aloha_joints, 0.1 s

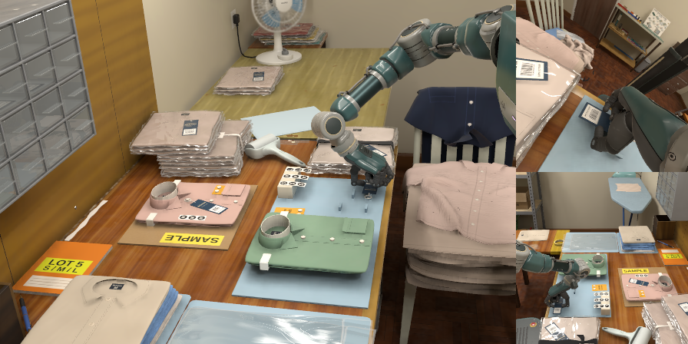R joints 56 66 -90 93 92 -94 -141, 325 -362 9, -3 -12 -99, -99 16 2, 18, tips 17 23 106, 17 68 108, 6 44 67, -10 41 60, -22 40 54. Torso joints 732. Base. Camera 464 1166 796, 9 -90 -43, -100 -7 -7
[0.985, 1.148, -1.574, 1.625, 1.611, -1.640, -2.460, 0.19, 0.017, 0.023, 0.106, 0.017, 0.068, 0.108, 0.006, 0.044, 0.067, -0.010, 0.041, 0.060, -0.022, 0.040, 0.054, 0.732, 0.000, 0.000, 0.000]

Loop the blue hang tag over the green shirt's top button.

[0.997, 1.161, -1.560, 1.646, 1.633, -1.657, -2.431, 0.16, 0.017, 0.024, 0.106, 0.017, 0.066, 0.107, 0.006, 0.044, 0.067, -0.010, 0.041, 0.060, -0.021, 0.040, 0.054, 0.732, 0.000, 0.000, 0.000]
